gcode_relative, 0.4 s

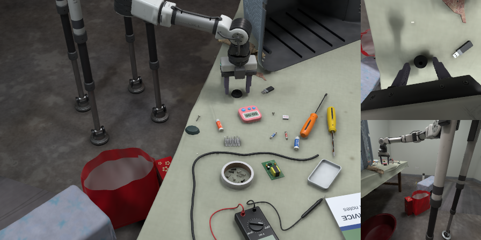R 850 157 703, 0 1 -100, 41 91 1, 58. Camera 1914 -557 1736, -67 31 -67, 46 89 -4

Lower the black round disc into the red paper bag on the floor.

G91 G1 X-0.3 Y-0.4 Z-8.8
